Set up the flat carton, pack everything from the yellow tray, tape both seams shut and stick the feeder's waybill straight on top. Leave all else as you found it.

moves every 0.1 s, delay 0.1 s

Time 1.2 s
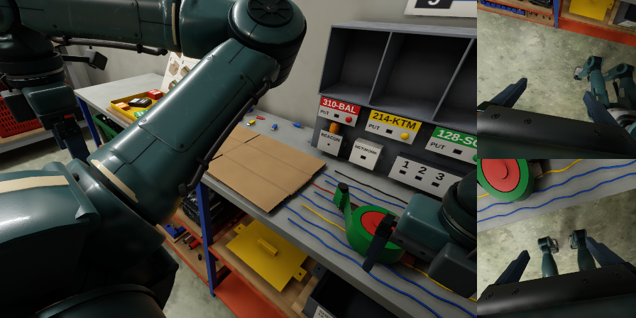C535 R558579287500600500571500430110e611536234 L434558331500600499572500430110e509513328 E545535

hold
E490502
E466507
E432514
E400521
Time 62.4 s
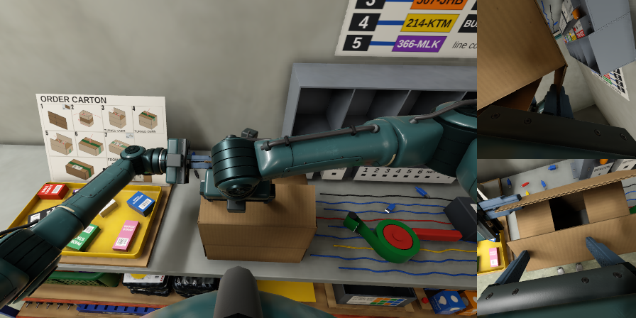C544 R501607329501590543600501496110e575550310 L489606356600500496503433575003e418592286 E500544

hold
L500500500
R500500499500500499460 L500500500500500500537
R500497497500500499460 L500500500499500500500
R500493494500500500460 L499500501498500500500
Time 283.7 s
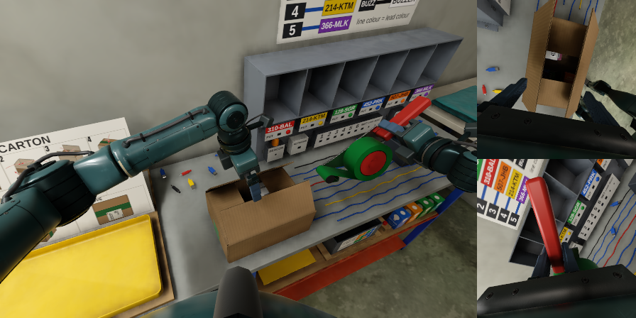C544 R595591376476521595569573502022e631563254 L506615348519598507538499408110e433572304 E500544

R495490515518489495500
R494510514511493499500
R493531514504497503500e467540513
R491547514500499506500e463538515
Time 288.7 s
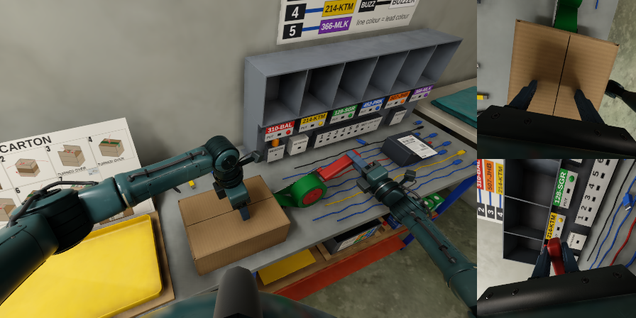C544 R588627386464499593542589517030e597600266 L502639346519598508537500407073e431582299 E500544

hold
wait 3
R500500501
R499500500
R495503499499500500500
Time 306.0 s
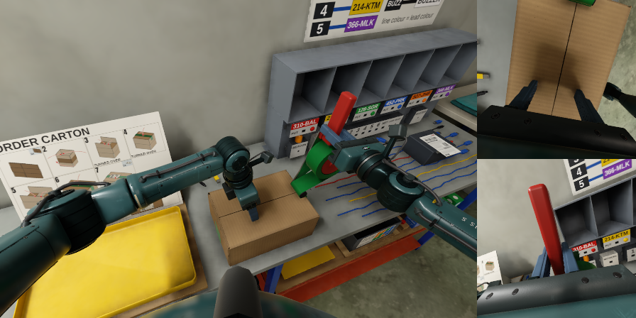C544 R557588371464500593592514536022e619585257 L508639346520598508536500407073e435582300 E500544

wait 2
R499500500501500498500
R496500499501500497500
R495500499501500497500
R495501499501500497500
R495501499501500497500
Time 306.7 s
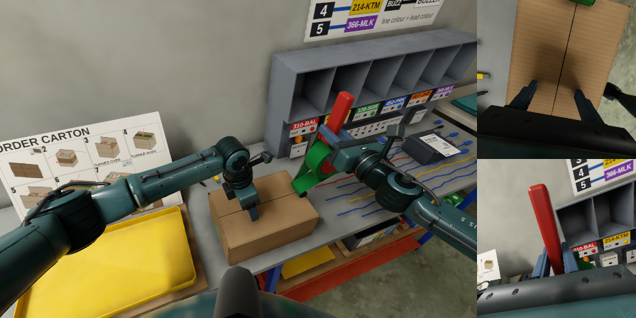C544 R556588371464500593593511536022e619585258 L508639346520598508536500407073e435582300 E500544

R495501499501500497500
R495502499501500497500
R495502499501500497500
R494502499501500496500
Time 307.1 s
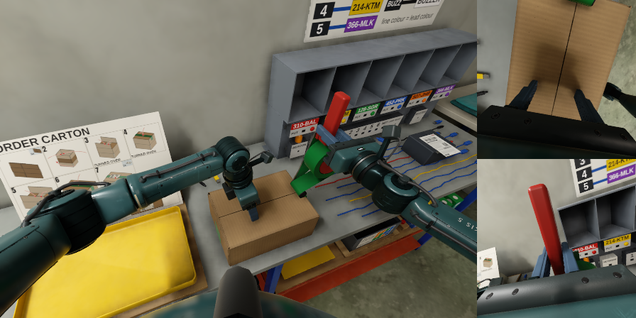C544 R554588370464499593593507536022e618585258 L508639346520598508536500407073e435582300 E500544

R493503499500500496500
R490503497500500496500
R486503495501500496500
R482503494501499497500
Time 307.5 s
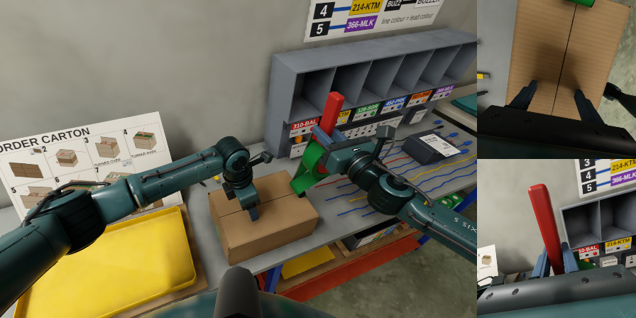C544 R550587368465499594594502535022e618585260 L508639346520598508536500407073e435582300 E500544

R481504494500499497500
R481504494500500496500
R481504494500500496500
R481504494500500497500e495502507
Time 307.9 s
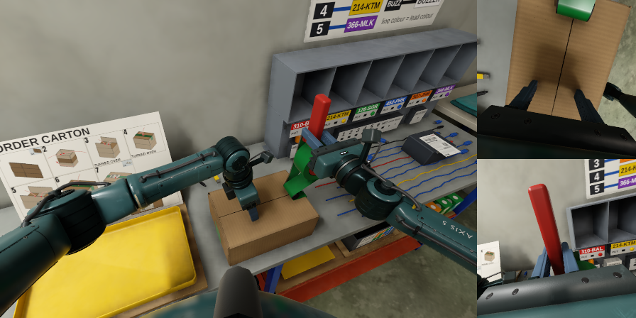C544 R543587366464499593593497536022e616586261 L508639346520598508536500407073e435582300 E500544

R481504493500499497500
R482504493500500496500
R483504494500500497500
R488504497
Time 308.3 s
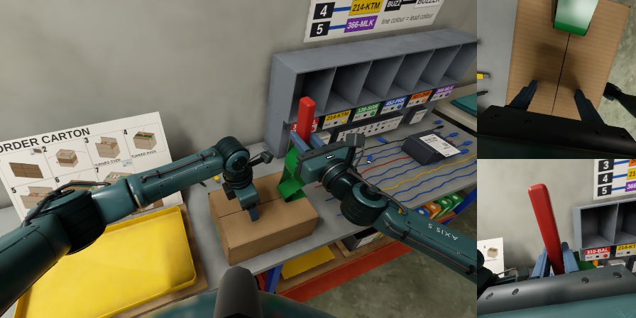C544 R535586362465499594593492535022e613588265 L508639346520598508536500407073e435582300 E500544

hold
hold
hold
L498494501499506500473
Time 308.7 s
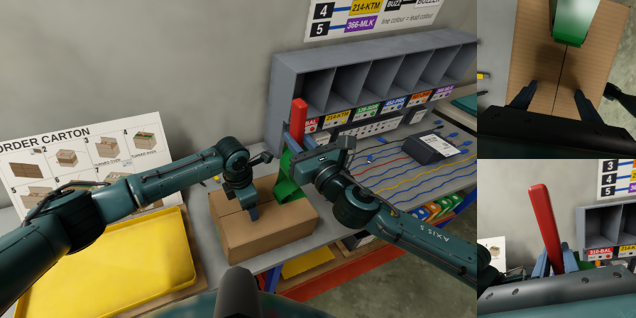C544 R533586362464499593593491535022e612588265 L508639346520598508536500407073e435582300 E500544

L495489502499514501500
L492490506500522500500
L490496507500527500500
L489499509500529499500
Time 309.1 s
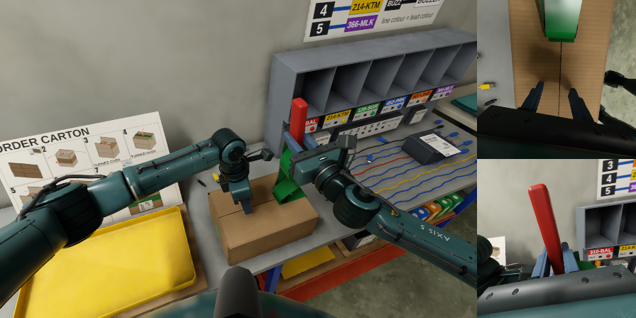C544 R533586362464499593593491536022e612588265 L505636347520598502513500401046e434580301 E500544

L489500508500530499500
L489500508500530500500
L489500508500530500500
R500504500 L489500509500530500500
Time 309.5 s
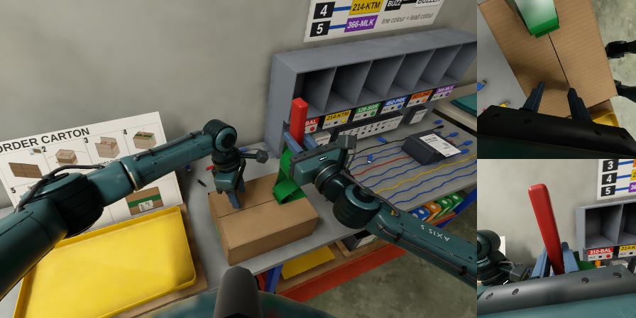C544 R533586362464499593593491535022e612588265 L501636350520598493470499405046e435576303 E500544

L488500509500530500500
L488500508500531500500
L488500509500530500500
L488500508500530500500
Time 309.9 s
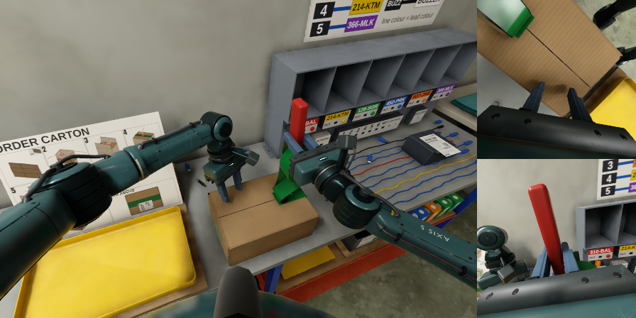C544 R533586362464499593593491535022e612588265 L495635354514598484428499430046e440572305 E500544

L488500508500529500500
L491503507500524500500
L493506506500518500500
L496509503500510500500
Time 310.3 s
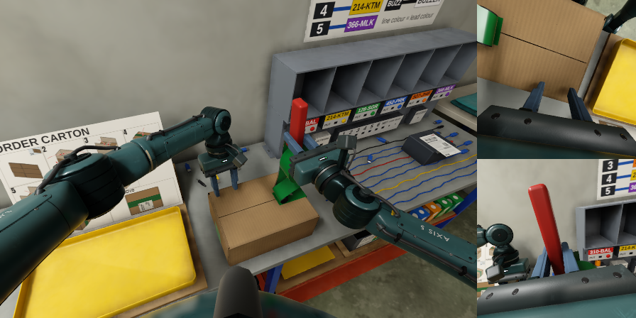C544 R533586362464499593593491535022e612588265 L491636357508597479408499460046e446569307 E500544

L498512501
L500513500
L500512501
L500513500
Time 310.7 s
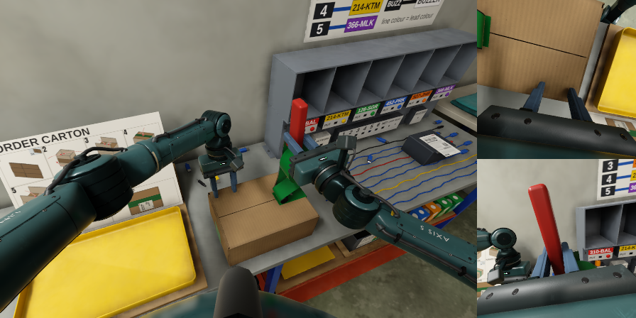C544 R533587362464499593593491535022e612588265 L491639358508597479407499463045e448570307 E500544

R500504502499500499500
L499513500500500500500
hold
hold
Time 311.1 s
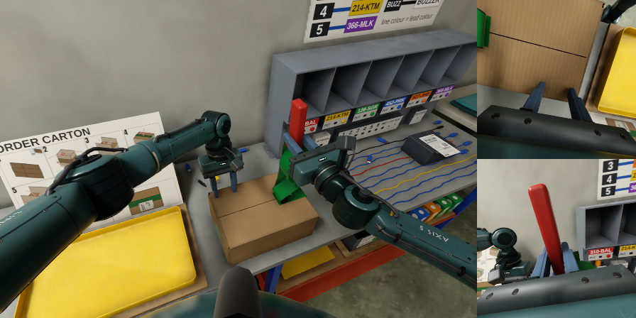C544 R532587362464499593593491535022e612588265 L491639358508598479407500463045e448570307 E500544

L500512500
L500511501
L500509501
hold
L499508501
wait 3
Re504493504
Re507486509
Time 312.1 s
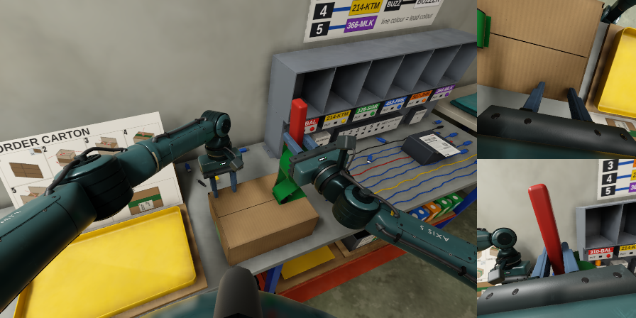C544 R532586362464499593593491536022e613587266 L491639358508597479407500463045e448570307 E500544

Re508483511
Re507483511
R497505500500500497500e503487510
R489507497502500492500e497496509
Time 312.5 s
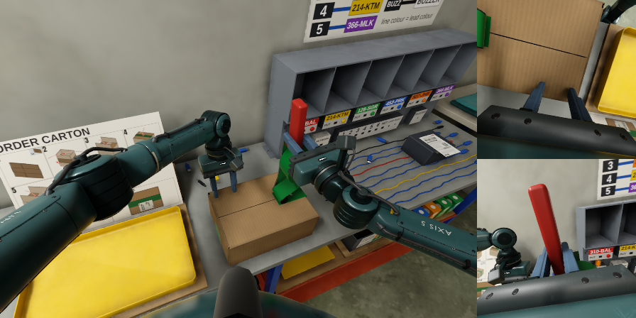C544 R532586362464499593593491536022e615581270 L491639358508597479407500463045e448570307 E500544

R482509495503500488500e492503509
R480511494503500487500e490506509
R480512494504500487500e489507509
R480514494504500487500
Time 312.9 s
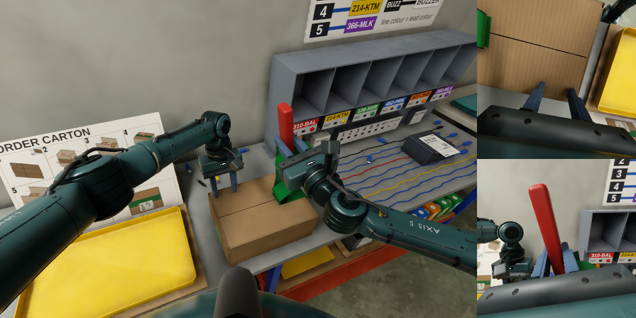C544 R525587359464499593591475534022e611583275 L491639358508598479407500463045e448570307 E500544

R480515495503500487500
R481515495502500488500
R481515494502500489500
R480514494502500489500
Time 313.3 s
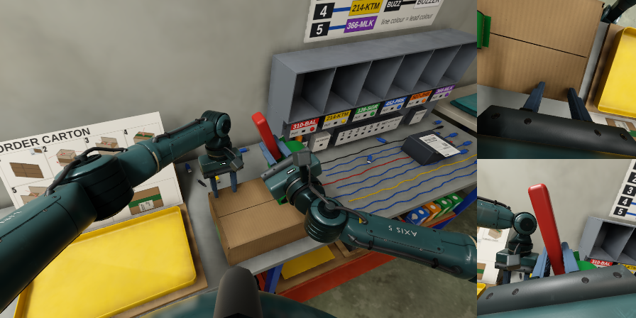C544 R516589356464498593584456532022e606585278 L491639358508598479407500463045e448570307 E500544

R480514494502500489500
R481514494502500489500e485506508
R482515494502500490500e485506507
R483517495502500490500e485507506
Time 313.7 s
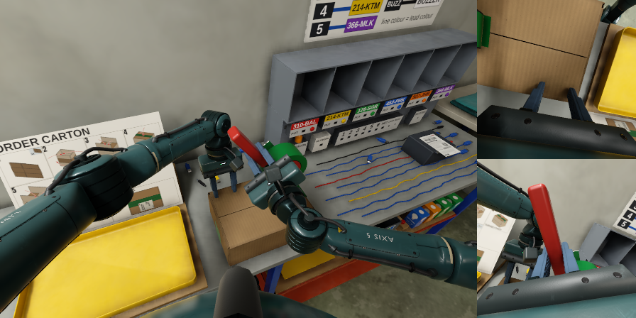C544 R508592352464499593574439528022e599588282 L491639358508597479407500463045e448570307 E500544

R483518495503500490500e485508504
R484519495503500491500e485508503
R485520495502500491500
R484520495502500491500
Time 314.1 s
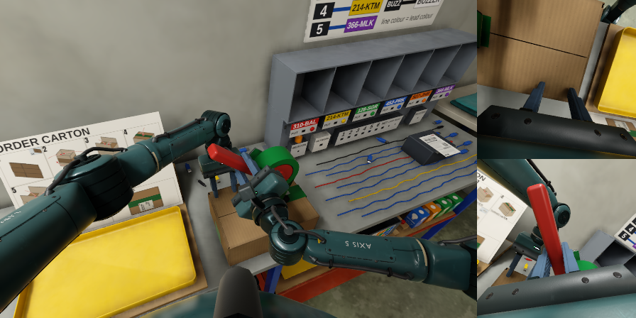C544 R500598349464499593563426524022e593591284 L491639358508597479407500463045e448570307 E500544

R484519495502501491500
R484518495502501491500
R484517495503500490500
R483516495503500490500
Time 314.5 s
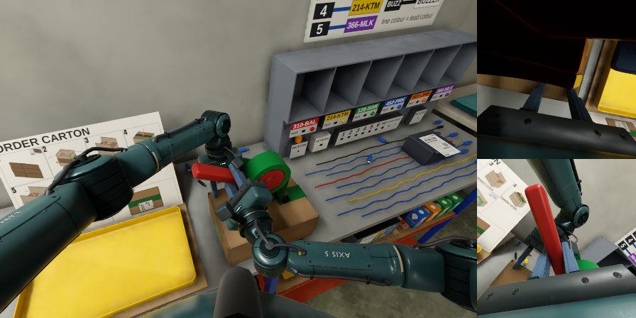C544 R494604347464499593552417519023e588593284 L491639358508597479407500463045e448570307 E500544

R481514494503500492500e481506503
R477510492502500494500e478506503
R472507491e475507502
R468503489
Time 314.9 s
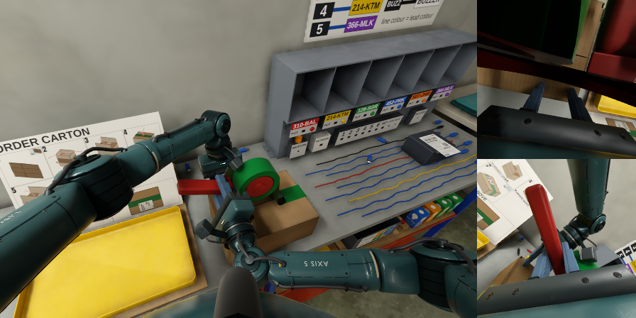C544 R486610344464499593540409514022e580596285 L491639357508597479407500463045e448570307 E500544

R466502488
R466501488
R466501489498499502500
R467501489e468504498
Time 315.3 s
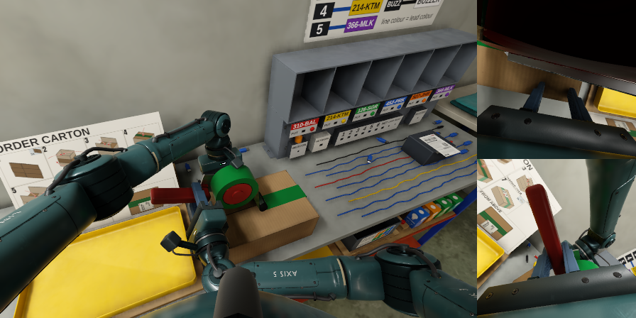C544 R472610339464499593539409514022e567600284 L491639358508597479407500463045e448570307 E500544

R467501488
R466502488
R466502488
R466502488
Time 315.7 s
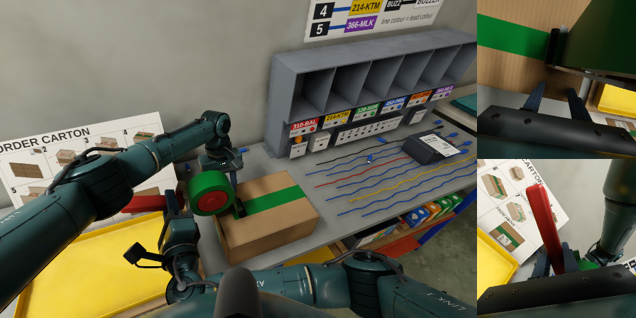C544 R456610332464500593538409514023e549602282 L491639358508597479407500463045e448570307 E500544

R470502489
R477504492499500500500
R482506494500500499500e480497496
R484507495500500499500
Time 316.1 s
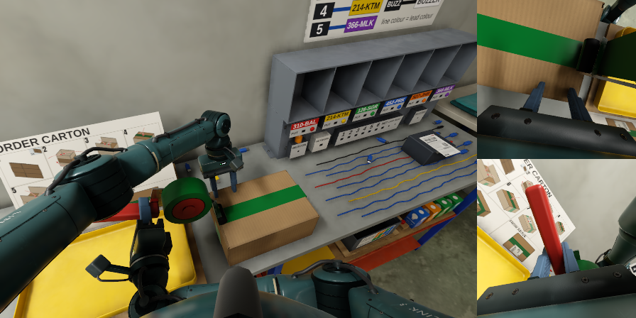C544 R445611328464500593537408514023e538602279 L491639358508597479407500463045e448570307 E500544

R484506496500500498500
R485506496501500496500
R487506496502500495500
R492510498502500495500
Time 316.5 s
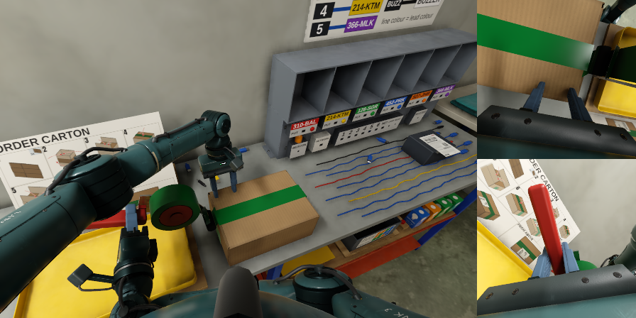C544 R438614325464500593535407514022e532601276 L491639357508597479407500463045e448570307 E500544

R496511500502499495500
R498513501502499496500e495497501
R498510500502500497500e494496502
R499505501
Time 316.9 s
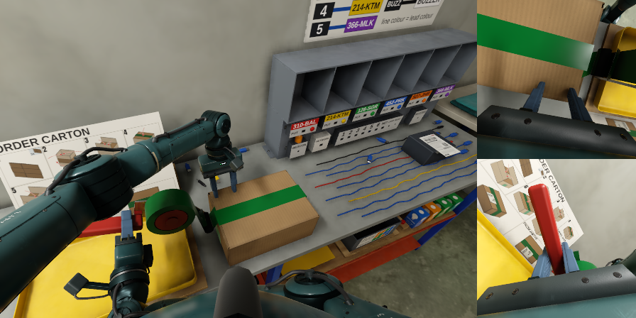C544 R437618325464500593530405512022e530600275 L491639357508597479407500463045e448570307 E500544

R500502501500500498500
R501500502500500498500
R501500501501500497500
hold
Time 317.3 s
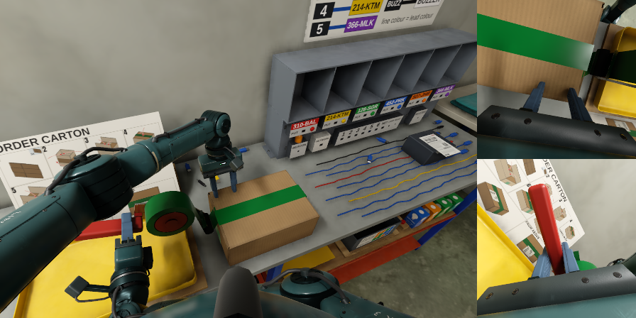C544 R436620324464500593529405511022e529600275 L491639357508597479407500463045e448570307 E500544

R500500501
R501500502
R502500503
R504500503501500498500
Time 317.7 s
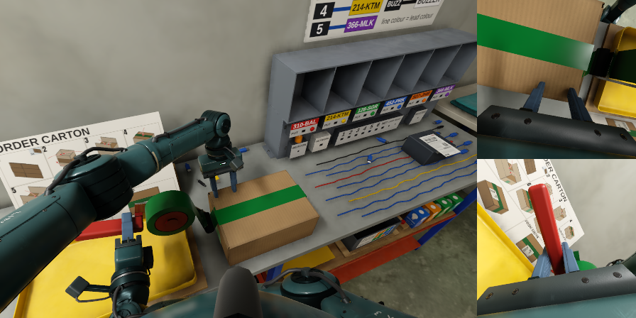C544 R437620325464500593528405511022e529600276 L491639357508597479407500463045e448570307 E500544

R505500503
R505500503
R505500503
R505500503
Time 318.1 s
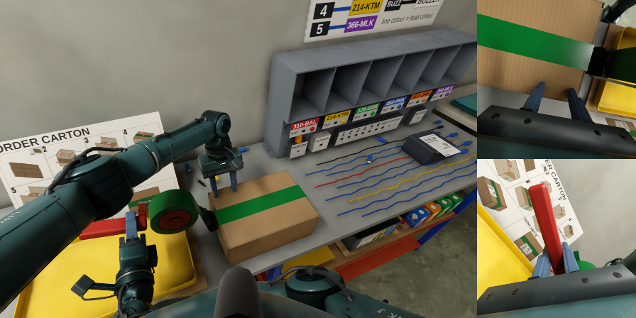C544 R439619325464500593527404510022e532600277 L491639357508597479407500463045e448570307 E500544

R506501503
R506501504
R499500502 L499508501
hold
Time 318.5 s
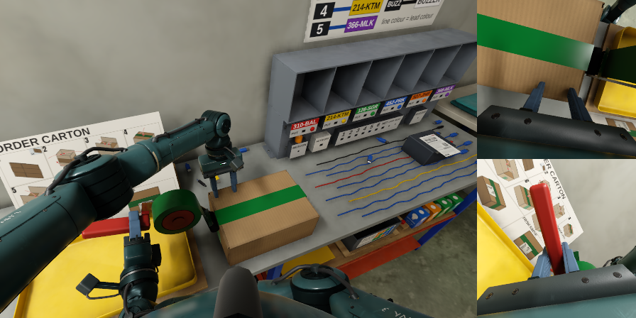C544 R440619326464500593528404511022e533600277 L491639358508597479407500463045e448570307 E500544

R498500500
hold
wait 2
R501501502
R503503504500500500500
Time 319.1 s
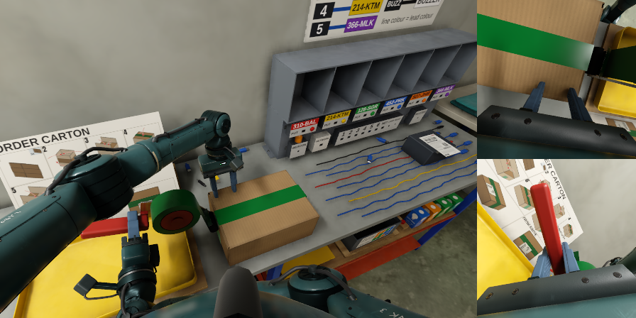C544 R439619326464500593527404510022e532600277 L491639358508597479407500463045e448570307 E500544

R503507504
R503511503
R502515502500501498500
R503515502
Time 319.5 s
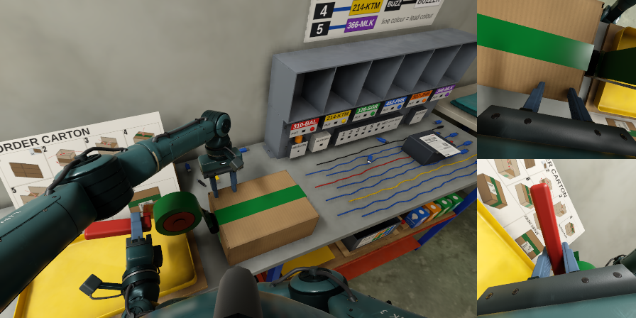C544 R440624326464500593529405511022e532601276 L491639358508597479407500463045e448570307 E500544

R506509503499501500500
R510502505498501504500
R515491508497501509500
R519481509495500513500
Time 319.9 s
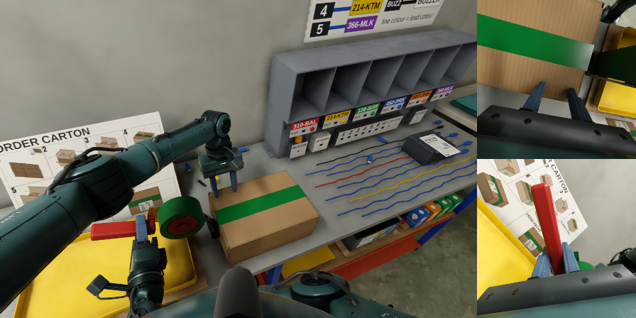C544 R442625327464500593535407514023e533602275 L491639358508597479407500463045e448570307 E500544

R521476510494500515500
R521476510494501515500
R521476510495501515500e523499509
R521477510495501515500e523498509
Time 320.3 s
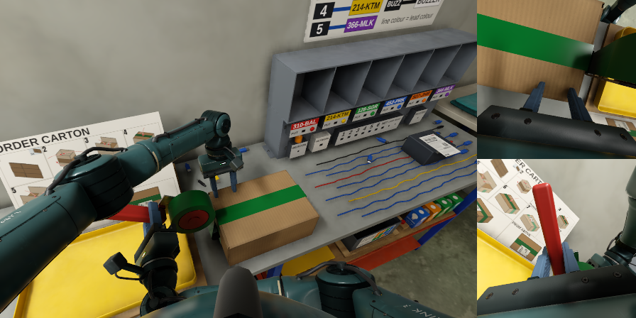C544 R452614331464501593558422523023e546603280 L491639358508597479407500463045e448570307 E500544

R522479510495500515500e524499507
R522483510495500514500e524500504
R515490507497500509500e515500502
hold
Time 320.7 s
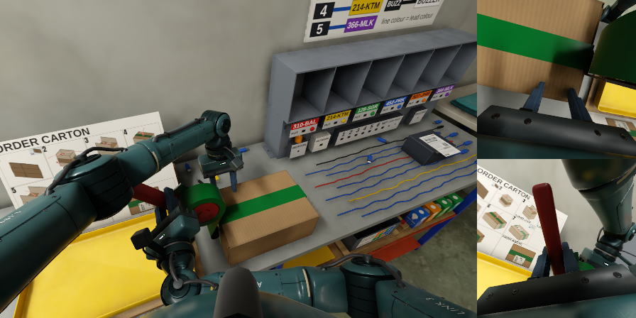C544 R460607334464500593573438529023e555603282 L491639358508597479407500463045e448570307 E500544

R501500502
hold
L499504501
R497501500501500497500 L498486500
R493502499 L494466499500497500500
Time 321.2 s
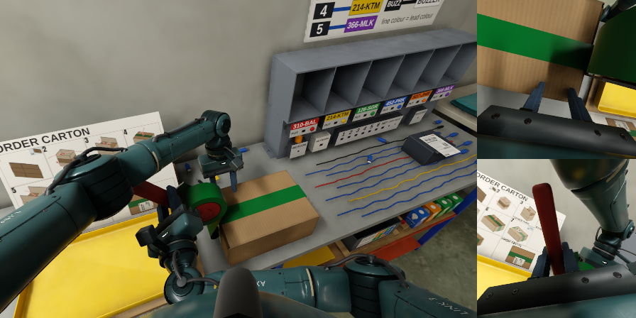C544 R460607334464500593573438529023e555603281 L490639357508597479407499463046e446570307 E500544

R490501496502500496500 L482457493500489499500
R489500494 L469464485499480499500
R489501495501500498500 L460470482498475498500
R490502496501500498500 L458473481498473497500
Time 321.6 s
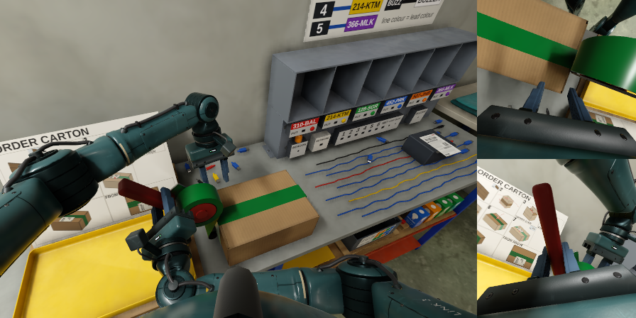C544 R456608332464500593571435527023e550603280 L481623353513597481416500445046e425568304 E500544

R490501496501500497500 L457474480498473497500e441498477
R490501496501500497500 L456473480498473498500e445494474
R489499496501500497500 L456473480498473498500
R490498496502500496500 L457473480498474498500
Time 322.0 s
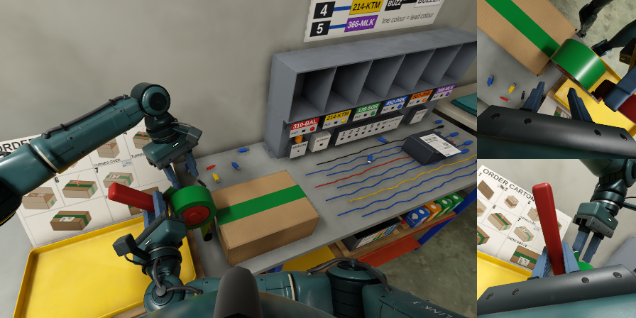C544 R452608330464500593569433527023e546603279 L463611345523597487443502418046e401567293 E500544

R488495495503500494500 L456473481498474497500
R488492495504500491500 L456473481498473497500
R487485495504500488500 L456474481498473498500
R490480496504500487500e491491508 L456473482498474498500
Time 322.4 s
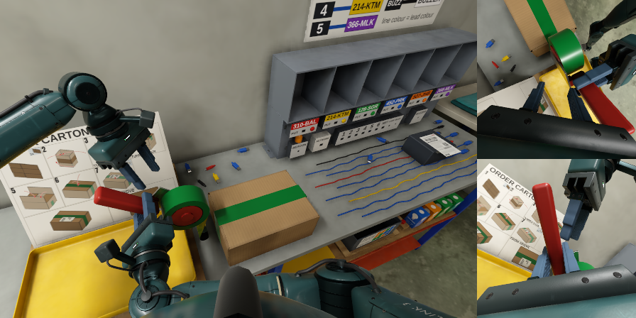C544 R447606328464500593562425524023e541601279 L445600337530595496479502402046e384562278 E500544

R503473501503500491500e503491513 L456473482498474497500
R519471507501500495500e518493515 L457474482498474497500
R536476514498500500500e534497514 L463481485498474499500
R548483519495501506500e545499510 L471489489498474500500
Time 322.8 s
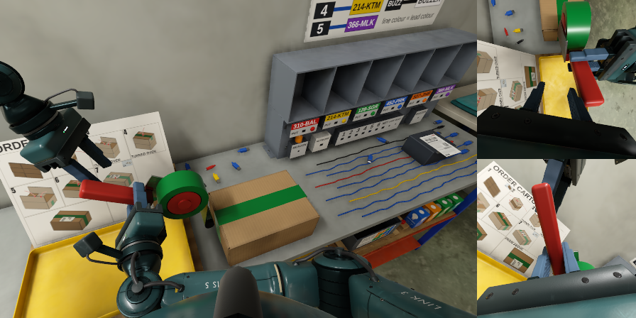C544 R450595330464502593554419522023e547599285 L427589329533594506517500402046e373553261 E500544

R553487521493501509500e549499507 L479498494498473500500
R553487521493501509500e549497504 L486505496498473501500
R553487520494502509500e549494501 L489509497498473501500
R552487520494502509500e548491499 L489510498498473501500
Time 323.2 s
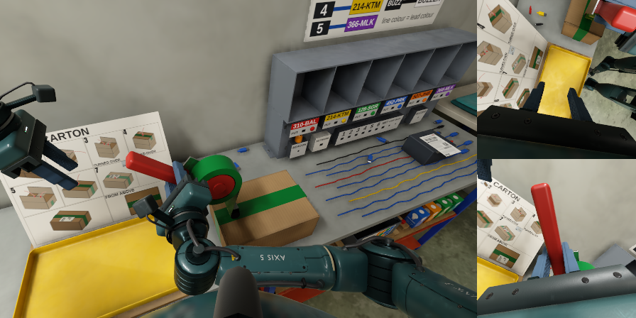C544 R472590338465508593564430530023e569597286 L418588327527595516554499416046e369549252 E500544

R552487520493502509500e548489497 L489510498498473501500
R552487520493501509500e548487495 L490510497498473502500
R552488520493501509500e548484493 L489509497499472502500
R553488520493501509500e547480491 L489509497499472501500
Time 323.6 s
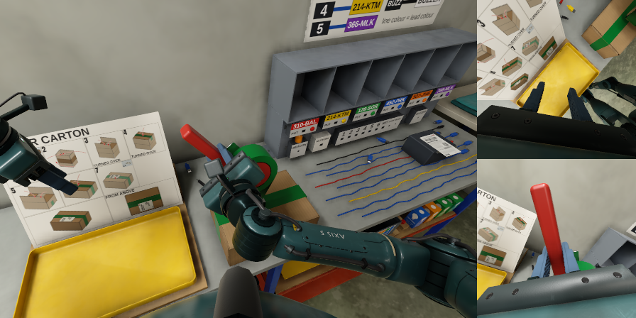C544 R491585346465512593573442535022e584594285 L414592326519596522580498440046e368547248 E500544

R552487519493502508500e545478488 L489509496498473501500
R552488519493502508500e543476486 L489509496498473501500
R553493520492504510500e540476484 L488509496498473501500
R554498520490505513500e536477482 L489509497498474501500
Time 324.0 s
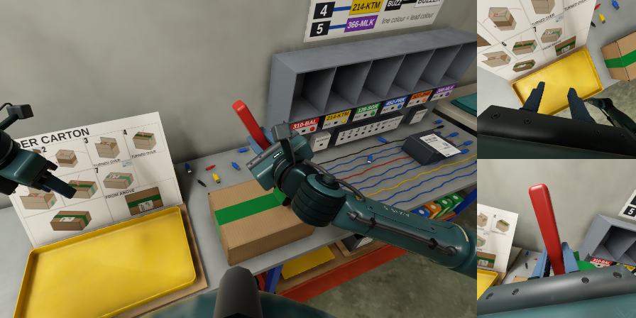C544 R516580355465518592582459540022e608582278 L409596324506596526598499481046e368546246 E500544

R554500519488506513500 L493506498499484501500
R555500519487507513500 L498502499500494501500
R555500518488507513500
R555501519488506513500
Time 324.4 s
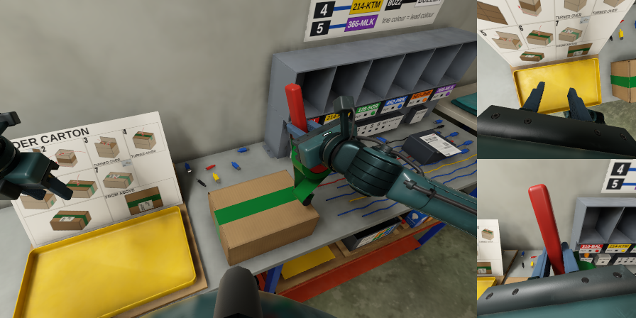C544 R539580363468528590592485537022e620572270 L407598324500597526600500501046e368546246 E500544

R554502518487506513500
R554500519487506513500e518470487
R554500518487506514500e515470490
R551500517488506513500
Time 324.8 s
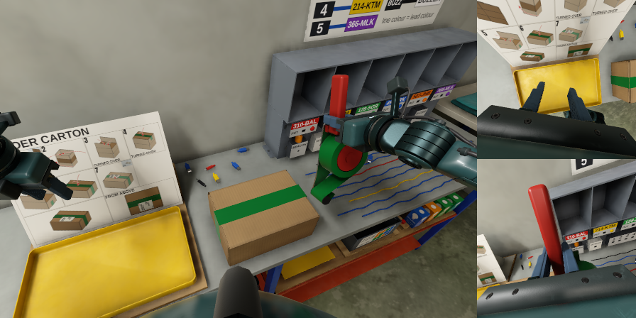C544 R559581370468537587595508531022e626564265 L407598324500597526600500501046e368546246 E500544

R532500510493504508500
R511499503
R500499499499500500500
hold
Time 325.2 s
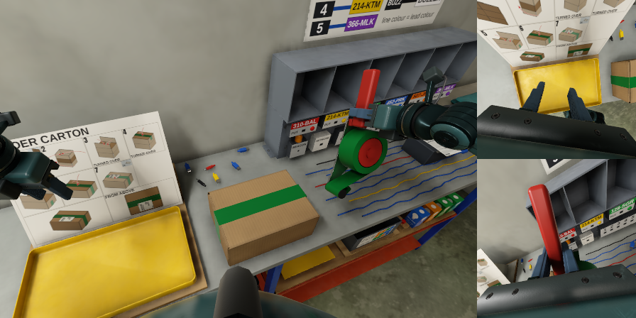C544 R573581375468542585594523525022e629557263 L407598324500597526600500500046e368546246 E500544

R500499500499500500500
hold
R499500499
hold
